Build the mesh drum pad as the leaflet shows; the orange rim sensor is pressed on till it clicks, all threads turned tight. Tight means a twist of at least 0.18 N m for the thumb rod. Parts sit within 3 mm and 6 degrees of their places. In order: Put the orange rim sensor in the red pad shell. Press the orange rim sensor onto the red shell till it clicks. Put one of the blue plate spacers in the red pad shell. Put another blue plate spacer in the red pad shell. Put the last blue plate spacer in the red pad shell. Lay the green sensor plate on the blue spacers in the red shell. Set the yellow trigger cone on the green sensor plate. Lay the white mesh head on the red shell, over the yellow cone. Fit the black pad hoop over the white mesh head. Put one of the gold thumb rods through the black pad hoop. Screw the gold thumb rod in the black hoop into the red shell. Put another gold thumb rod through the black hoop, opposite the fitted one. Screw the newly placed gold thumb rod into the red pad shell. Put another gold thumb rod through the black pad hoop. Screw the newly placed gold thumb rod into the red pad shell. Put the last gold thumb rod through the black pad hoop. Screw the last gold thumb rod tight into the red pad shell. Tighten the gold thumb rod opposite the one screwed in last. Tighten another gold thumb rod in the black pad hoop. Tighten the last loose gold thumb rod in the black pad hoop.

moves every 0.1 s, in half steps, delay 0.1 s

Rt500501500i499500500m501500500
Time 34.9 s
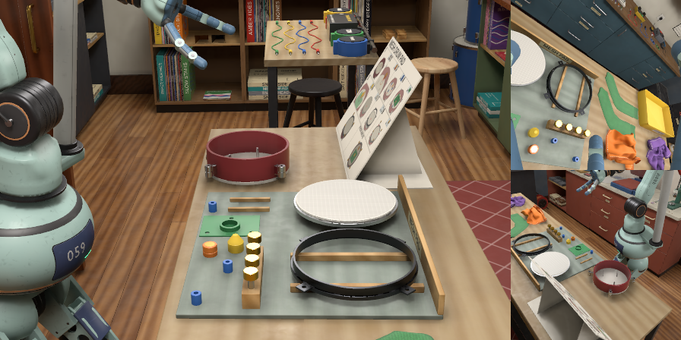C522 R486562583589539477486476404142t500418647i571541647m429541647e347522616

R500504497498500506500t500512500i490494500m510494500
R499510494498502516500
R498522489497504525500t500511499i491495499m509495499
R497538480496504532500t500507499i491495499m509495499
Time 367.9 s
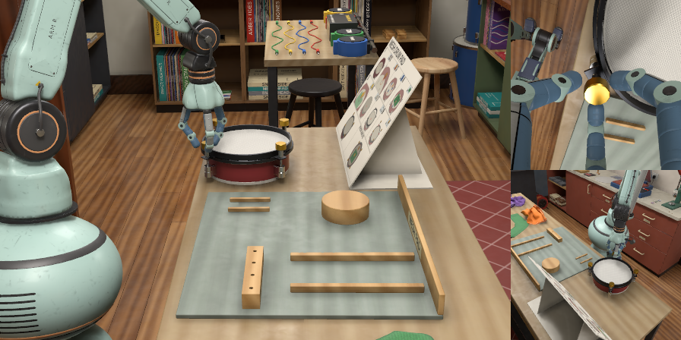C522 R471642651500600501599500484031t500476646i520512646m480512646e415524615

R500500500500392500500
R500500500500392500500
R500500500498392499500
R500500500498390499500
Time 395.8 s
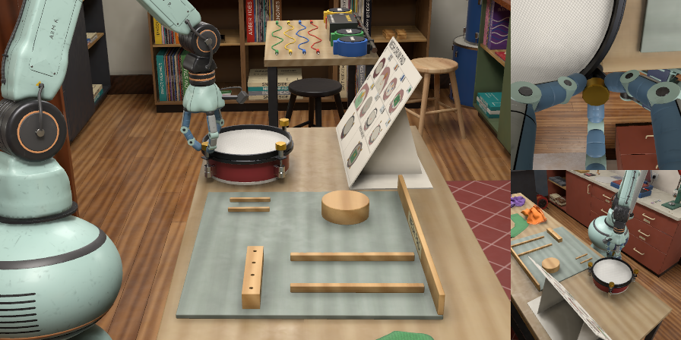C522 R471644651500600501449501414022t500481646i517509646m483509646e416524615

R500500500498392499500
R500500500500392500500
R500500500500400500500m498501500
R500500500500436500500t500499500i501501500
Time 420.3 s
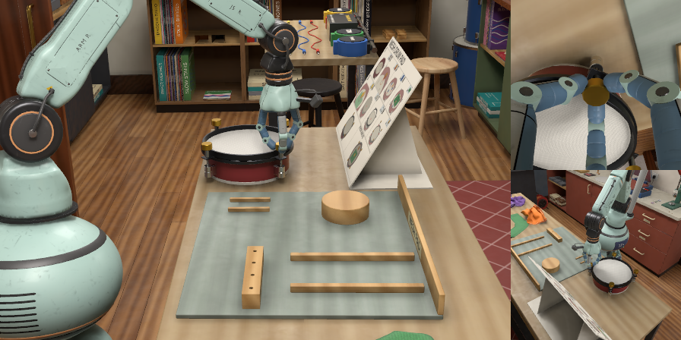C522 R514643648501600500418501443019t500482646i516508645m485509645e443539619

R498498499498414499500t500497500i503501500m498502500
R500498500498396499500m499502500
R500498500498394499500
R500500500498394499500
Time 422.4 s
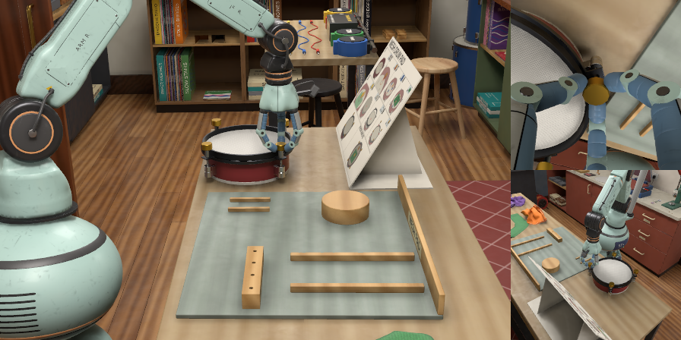C522 R514643648501600500488501401020t500482646i517508645m486510645e443539619

R501498498502546501500
R501498498500518500500m518484487
Ri477492487m517483487
hold
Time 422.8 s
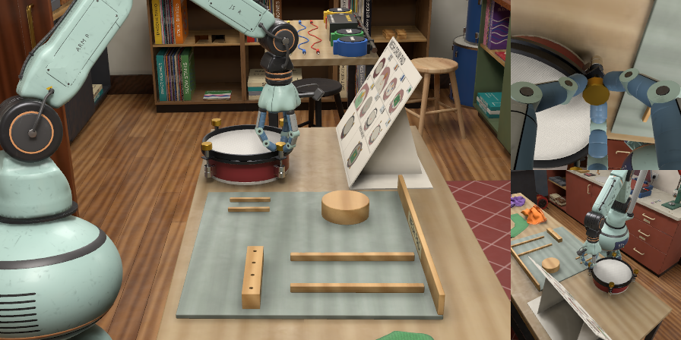C522 R514643648501600501460501408020t500482646i517507645m486511645e443539619

R501498498500506500500
R501498498500530500500i476493487m517482487
R501498498500552500500
R501498498500542500500
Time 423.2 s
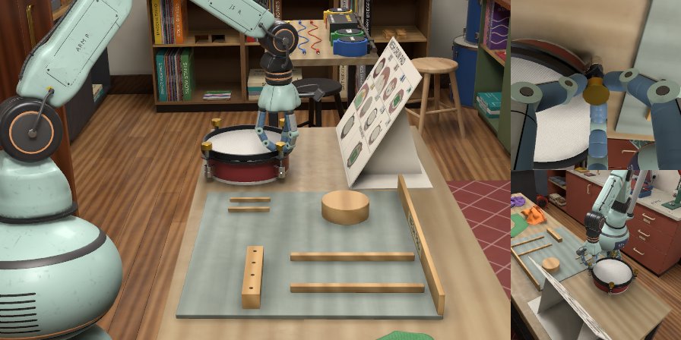C522 R514643648501600500452501412020t500482646i517507645m486511645e443539619

Ri476495487m516481487
hold
hold
R500498497501526498500i475496487m515479487
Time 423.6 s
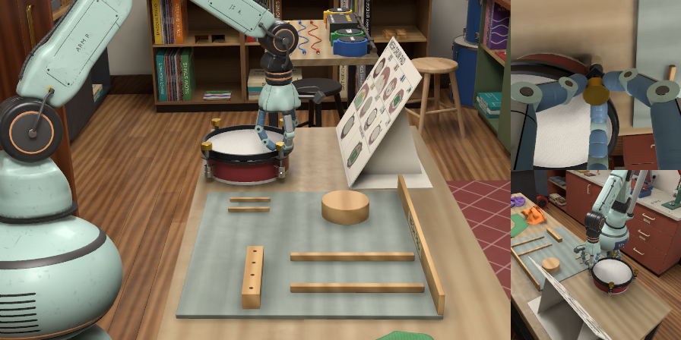C522 R514643648501600500437501423019t500483646i517506645m486512645e443539619

R500498497503546500500
R501498498502534501500
hold
R500498500500504500500i475498487m515478486
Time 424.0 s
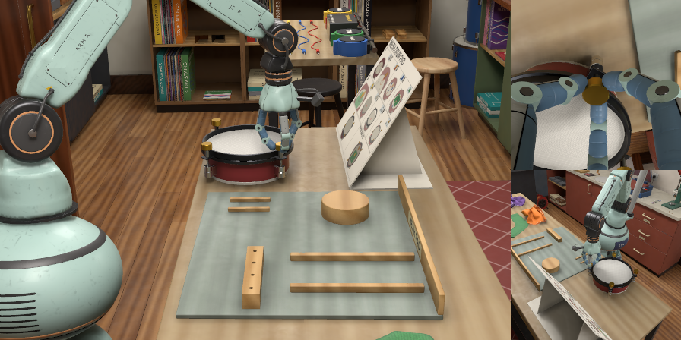C522 R514643648501600501422501438019t500483646i517506645m486512645e443539619

hold
Rt501517491m514477486
hold
Rt501517491i474499487m514476486
hold
R498496499
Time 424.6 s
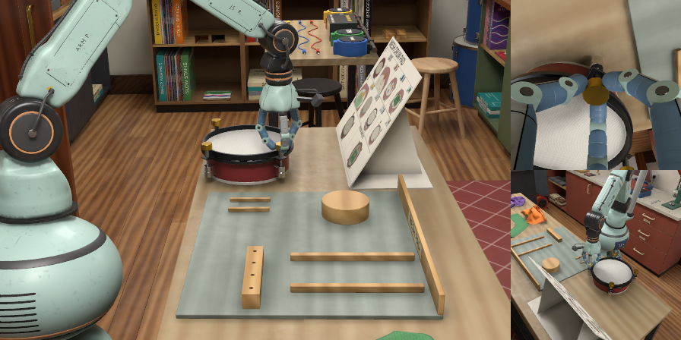C522 R514643648501600501421501438019t500483646i517506645m486511645e443539619

hold
hold
R500496500500500500500t500509496i488497495m509491494
R500498500498496499500t500501500i500499500m501500500
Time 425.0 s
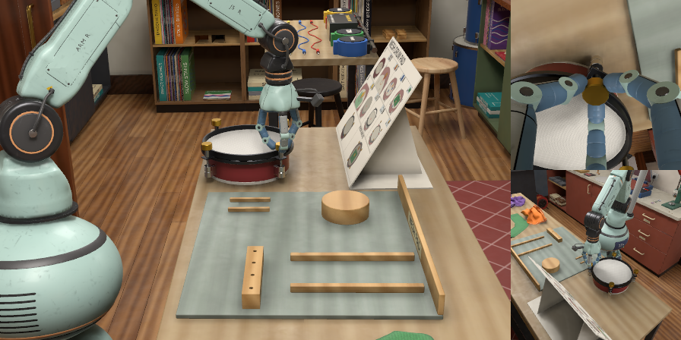C522 R514643648501600501421501438019t500482646i516508645m485509645e443539619

R498498499498488499500t500498500i502501500m498501500
R498498499500484500500t500497500i503501500m497501500
hold
R501500498500496500500
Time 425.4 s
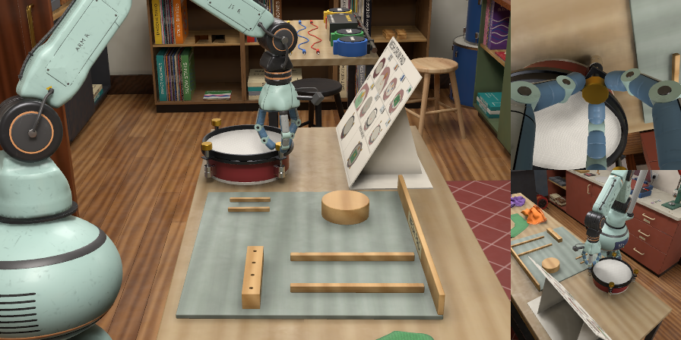C522 R514643647501600501427501432024t500479646i518508646m483510646e443539619

Ri500501500
R500500500
hold
Rt500499500i500501500m499500500
Ri501501500
R500502500t500499500
Rt500498501i501501501m498501501
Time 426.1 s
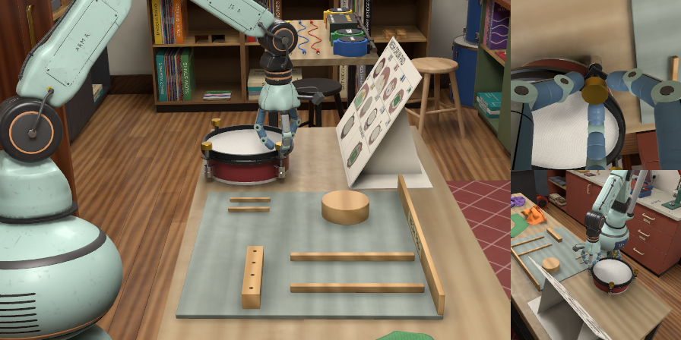C522 R514643647501600501428501431027t500478646i519510646m481511646e443539619

Ri501502501
Rt500499500
hold
R500490500
R500470500
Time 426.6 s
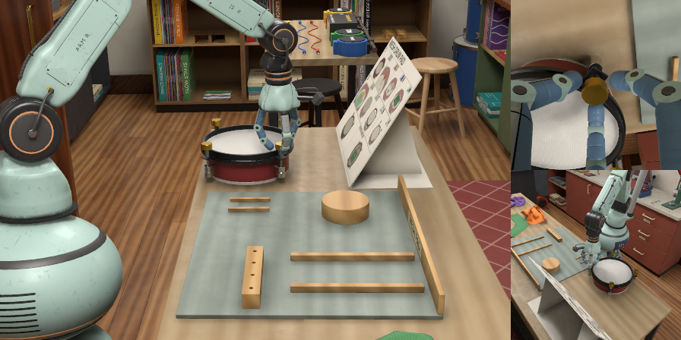C522 R514643647501600501428501431031t500477646i520512646m480512646e443539619

R496460505502496497500
R488464513504490488500
R478472523507484480500
R468482534511480475500
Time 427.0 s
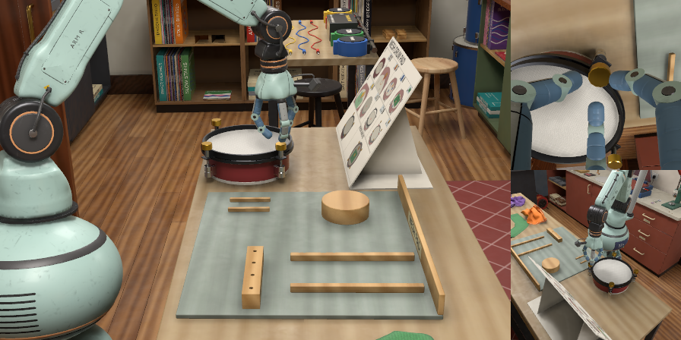C522 R512635649507600503432507427031t500477646i520512646m480512646e438535617

R459490542513478472500
R456494547513478472500
R451494553512476474500
R444496563509472477500
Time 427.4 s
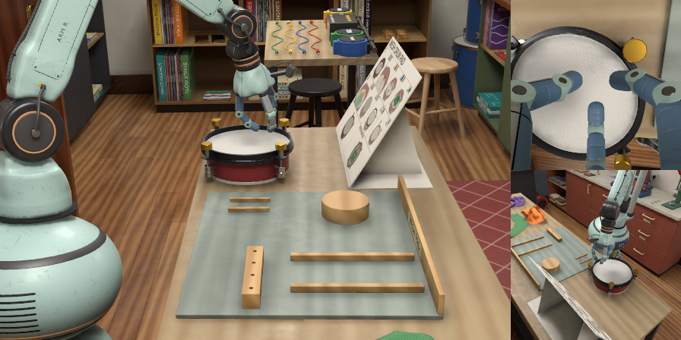C522 R504633659525596515448526419031t500477646i520512646m480512646e425528616

R438496571506470485500
R435498579502470494500
R438498578494470505500
R443500575485472514500
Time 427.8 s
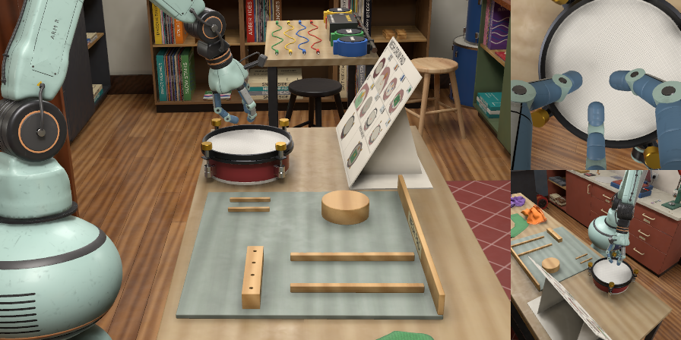C522 R490633675529593524470533411031t500477646i520512646m480512646e416525617

R451502563481474519500
R459502556480476520500
R463504550479478522500
R468506544477480521500
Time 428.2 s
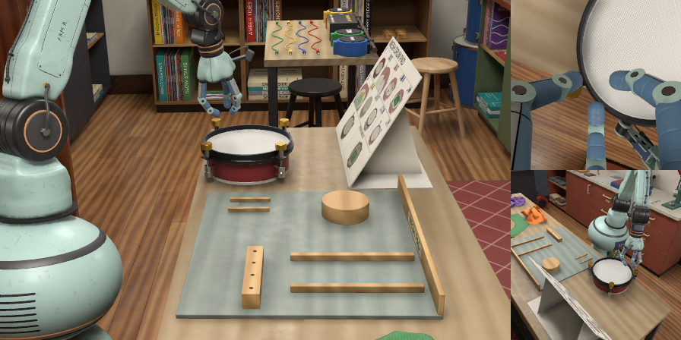C522 R479633688513598514484516403031t500477646i520512646m480512646e418528624

R474508535479480519500
R483508523485484514500
R491506513491490508500
hold
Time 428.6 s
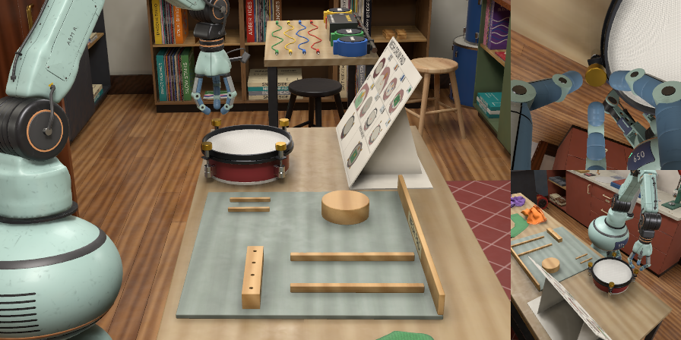C522 R474634694501600500496501400031t500477646i520512646m480512646e423535633

R500502500
hold
hold
hold
R501516498
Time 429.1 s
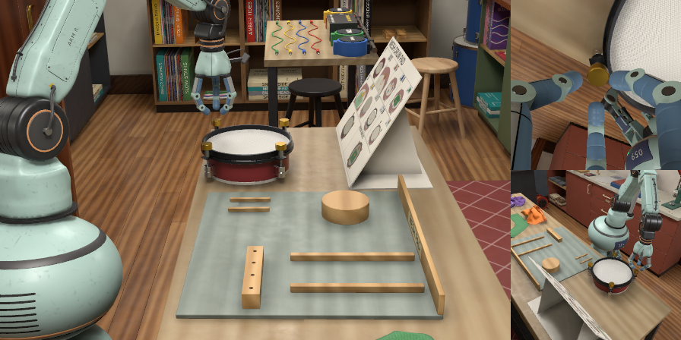C522 R474634694500600500497500400031t500477646i520512646m480512646e423536634

R502532497501500498500
R502538497
R501530498
R500518500
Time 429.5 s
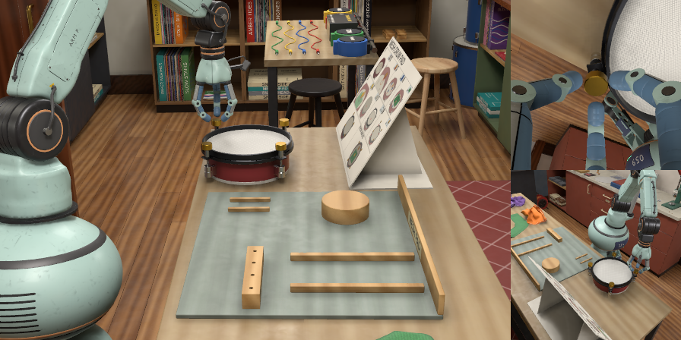C522 R474640694500600500497500400031t500477646i520512646m480512646e424538635

hold
hold
hold
R500500500500496500500
R500500500500486500500
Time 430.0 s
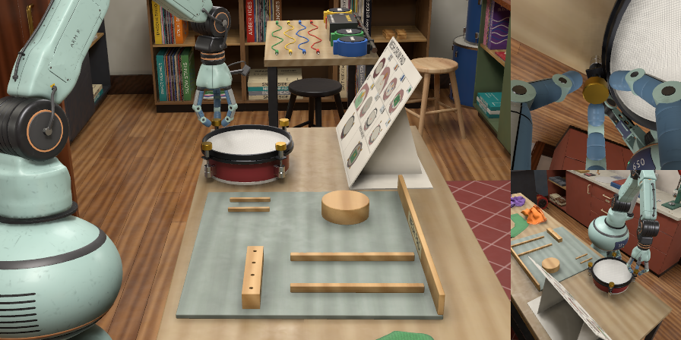C522 R474642694501600501497501400031t500477646i520512646m480512646e425538636

R500500500500450500500
R500500500500414500500
R500500500501394498500
R500500500500392497500
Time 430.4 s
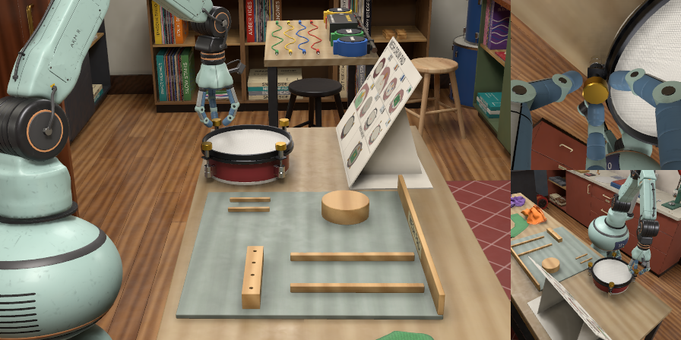C522 R474642694500600501533501405031t500477646i520512646m480512646e425538636

R500500500498390499500
R500500500498392499500
R500500500498390499500
R500500500498390499500
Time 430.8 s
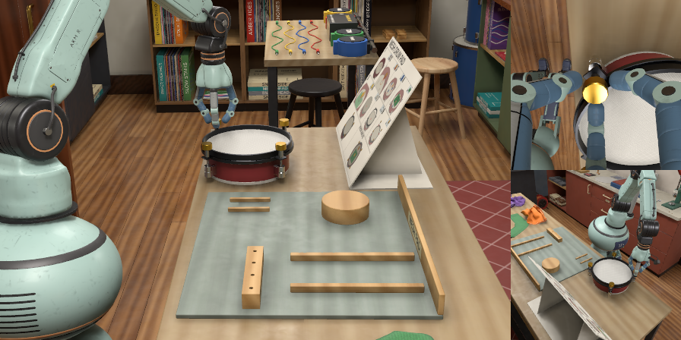C522 R474642694500600501591500458031t500477646i520512646m480512646e425538636

R500500500500388500500
R500500500500390500500
R500500500500390497500
R500500500500392497500
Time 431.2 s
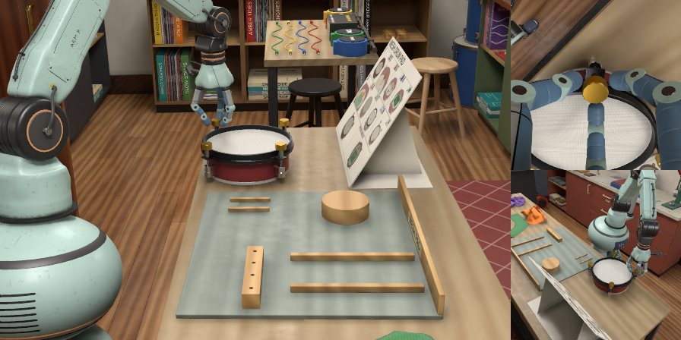C522 R474642694500600501592500538031t500477646i520512646m480512646e425538636

R500500500498392499500
R500500500498392499500
R500500500498388499500
R500500500498392499500
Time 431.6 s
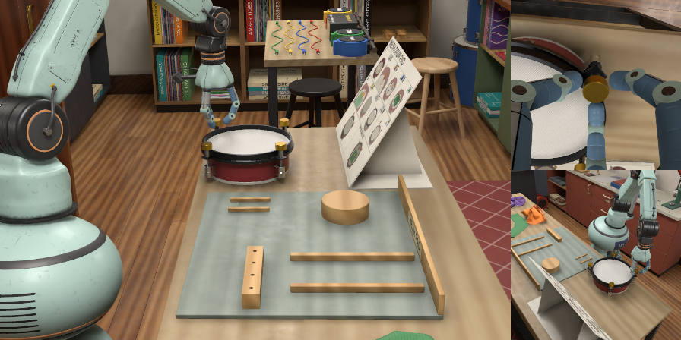C522 R474642694501600501535499594031t500477646i520512646m480512646e425538636

R500500500498390499500
R500500500500390500500
R500500500500390500500
R500500500500390497500
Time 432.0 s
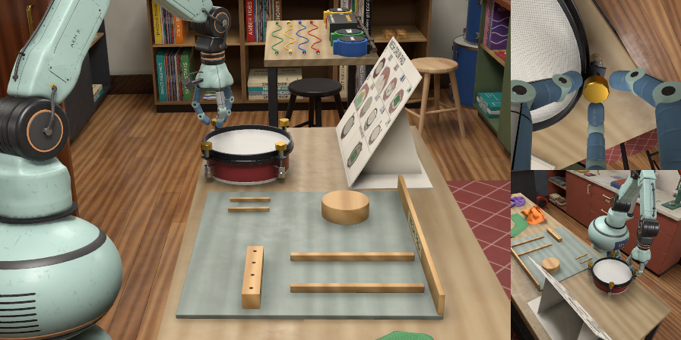C522 R474642694500600501457499590031t500477646i520512646m480512646e425538636

R500500500500392497500
R500500500500388497500
R500500500498392499500
R500500500498390499500
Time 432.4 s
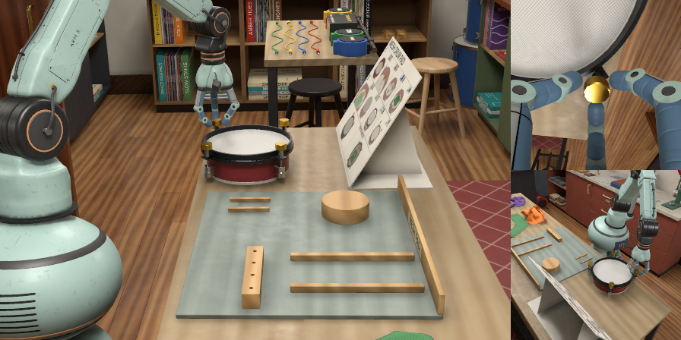C522 R474642694501600501404500529031t500477646i520512646m480512646e425538635

R500500500498390499500
R500500500501400498500
R500500500501434498500
hold
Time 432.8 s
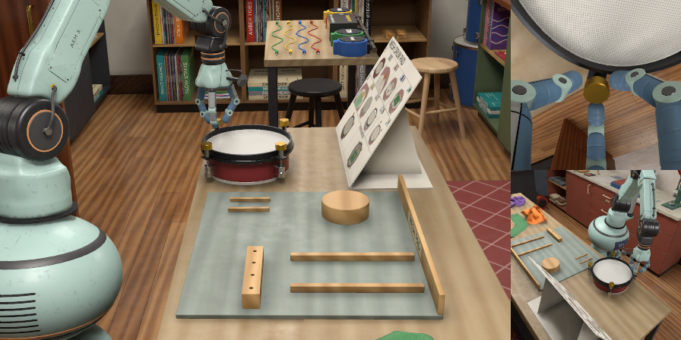C522 R474642694500600501412501452031t500477646i520512646m480512646e425538635

R500500500500496500500
hold
hold
R500500500500504500500t500504500i496498500m504497500
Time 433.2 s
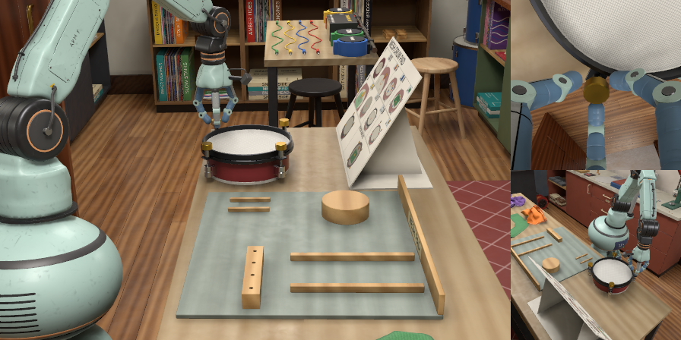C522 R474642694500600501418501443031t500477646i520512646m480512646e425538635

R500502500500514500500
R500502500500550500500t500504500i496497500
R500500500500588503500t500501500i498499499m502499499
R500500500500606503500t500506497i491495495m510494495
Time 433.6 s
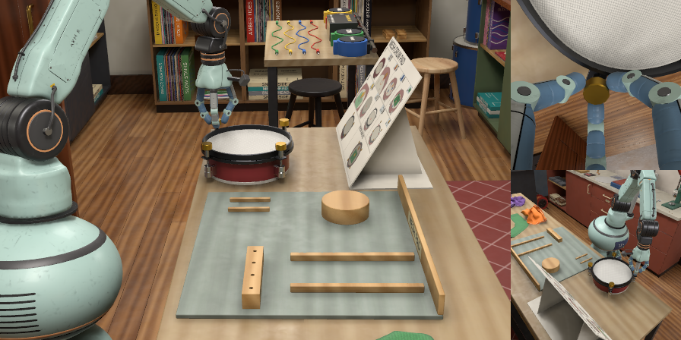C522 R474642694501600501409501458024t500480646i517510647m482510647e425538635

R500500500500612503500t500513493i482490489m518489489
R500500500500610500500t500517491i477488486m523486486
R500498500500610500500m521487486
R500498500502610501500
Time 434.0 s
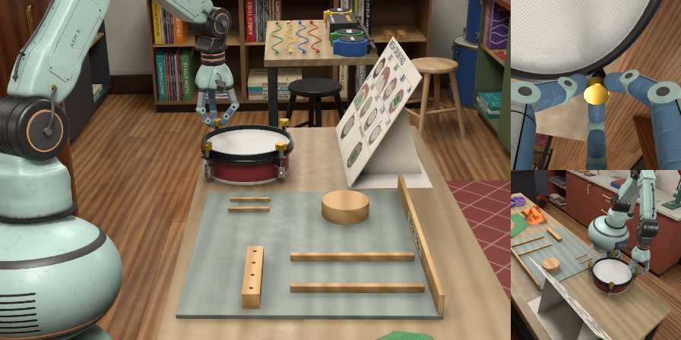C522 R474643693500600501407500537019t500483645i516508645m485510645e425538636

R500498500502610501500
R500498500500610503500
R502498501500612503500
R502498501502614501500
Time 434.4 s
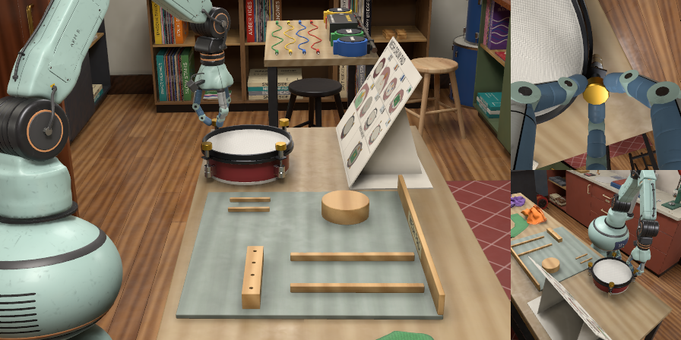C522 R474643693500600501463499593019t500483645i516508645m485510645e425538636

R500498500502610501500
R500498500502612501500
R500498500502610501500
R500498500502612501500
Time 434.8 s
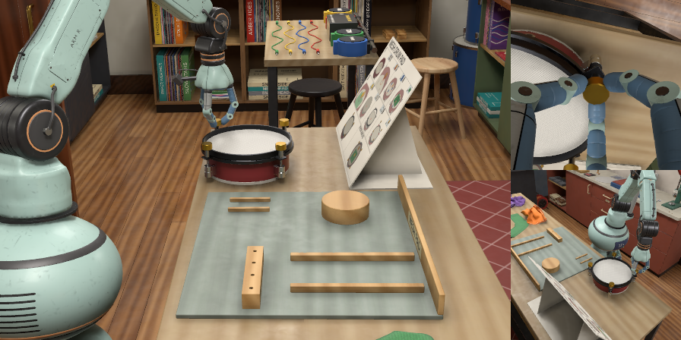C522 R474643693501600501544499590019t500482645i516507645m485510645e425538636

R502498501500610503500
R502496501500610503500
R500496500502608501500
R500498500502588501500i478491487m520487487
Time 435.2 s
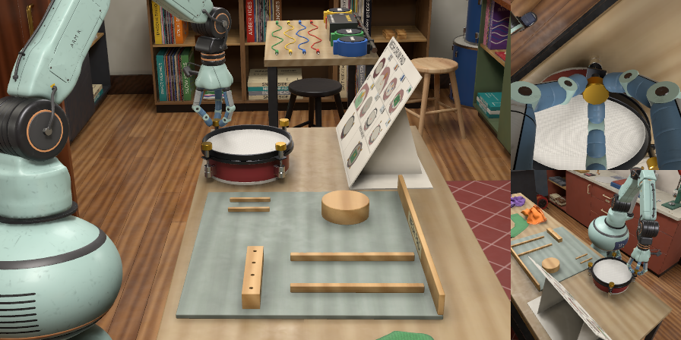C522 R474643694500600500596500528019t500482645i516507645m485509645e425539636

R500498500502566501500
R500496500500558500500
R500496500500554500500
R500498500500554500500
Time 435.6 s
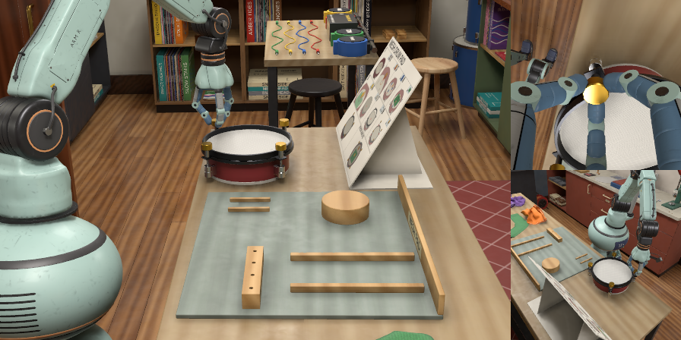C522 R474643694500600501596500472019t500482645i516508645m485509645e425538636

R500496500500556500500
R500496500502556501500
R500498500502554501500
R502496501500554500500
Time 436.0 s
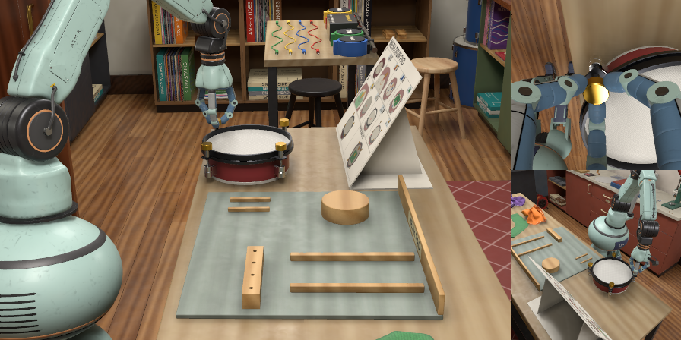C522 R474643694500600501577500436019t500482645i516507645m486510645e425538636

R502496501500552500500i476493486m518485487
R502498501500540500500
R501496498500526500500
R500500500500488500500i475494486m517483487
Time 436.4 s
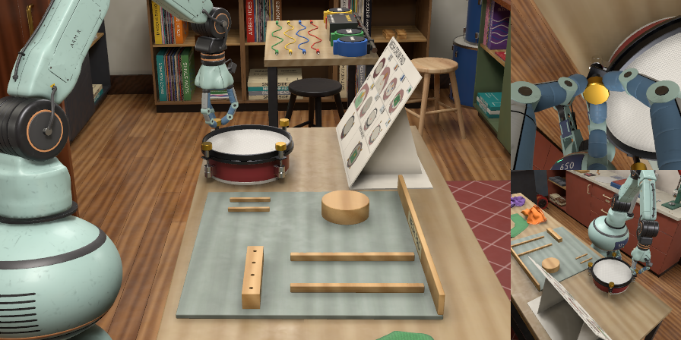C522 R474643694500600501550500413019t500482645i517506645m486511645e425538636

hold
hold
hold
hold
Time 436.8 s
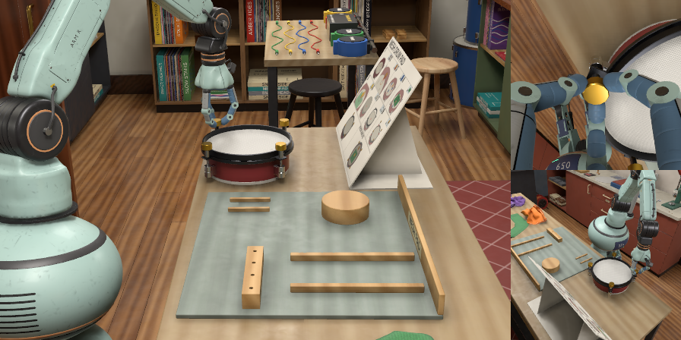C522 R474643694500600501555501416019t500482645i516507645m485510645e425538636

R500500500500532500500
R500500500500560500500
R500500500500544500500
R500500500500518500500i474495486m516482487
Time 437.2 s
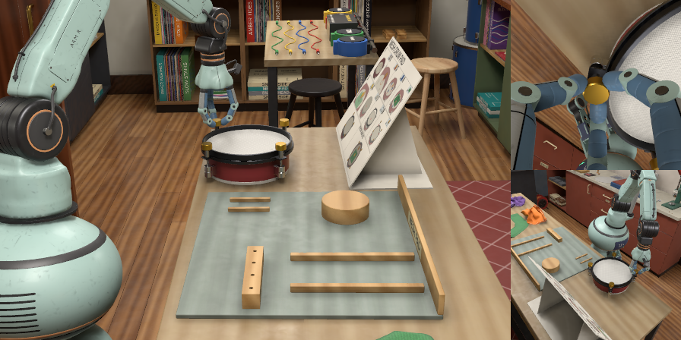C522 R474643694500600501532500405019t500482645i517506645m487511645e425538636

hold
hold
R500500500500520500500i473497486m515480487
R500500500500538500500
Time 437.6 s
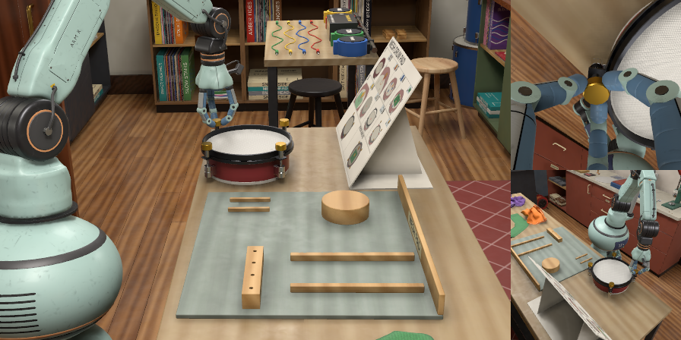C522 R474643694500600501527500404019t500482645i517506645m487512645e425538636

R500500500500528500500
Ri473500487m514477487
R498498499500504500500
Rt501516492i473502486m514475486
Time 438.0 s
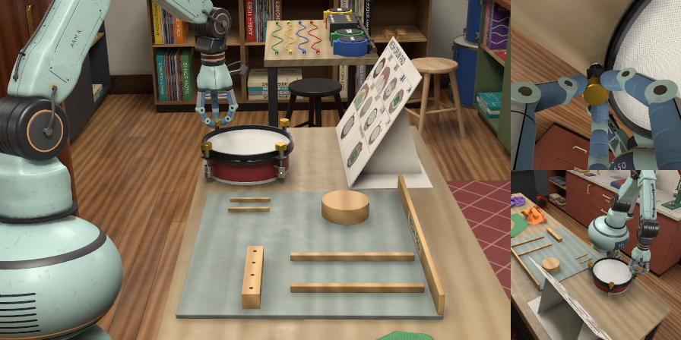C522 R474643694500600500512500401019t500482645i517504645m487513645e425539636

hold
Rt501512495i479499490m513482490
R498500499500498500500t500504498i493500497m504494497
R498500499500494500500t500499500i501501500m499501500
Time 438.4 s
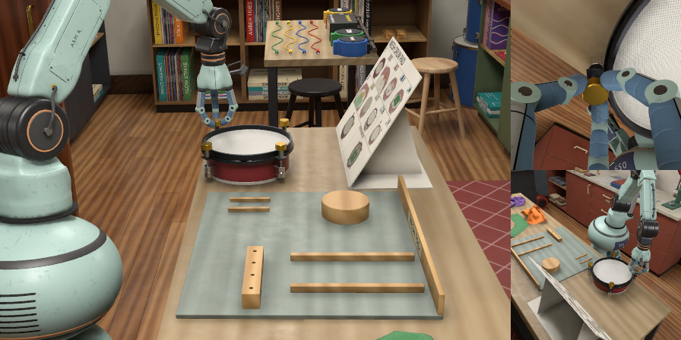C522 R474643694500600500512500401019t500482645i517504645m487513645e425538636

R498500499500488500500t500497500i502502500m497501500
R500500500500484500500
R500500500
hold
